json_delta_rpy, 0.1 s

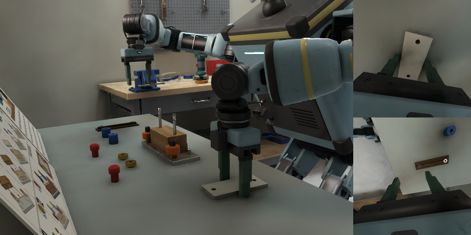R 444 -366 171, 0 -1 -100, 100 -1 0, 66. L 489 277 14, 1 0 -100, 8 100 0, 64. Base. Camera 864 785 290, -43 -88 -21, -89 45 -5

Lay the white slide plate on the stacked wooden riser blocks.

{"left": {"grip": 0.29}}
